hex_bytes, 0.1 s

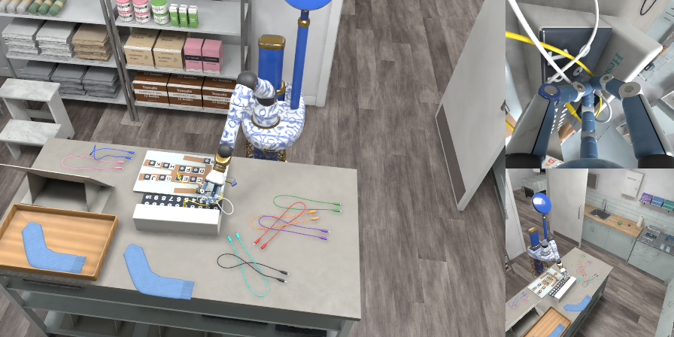R -180 1711 1243, -31 64 -70, -22 -77 -60, 0, tips 0 -4 142, 10 2 145, -10 2 144. Base. Camera 1796, 1 76 65, 100 -1 0

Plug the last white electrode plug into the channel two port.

8017F280D800800800DEB800800800800800800800800800800800800
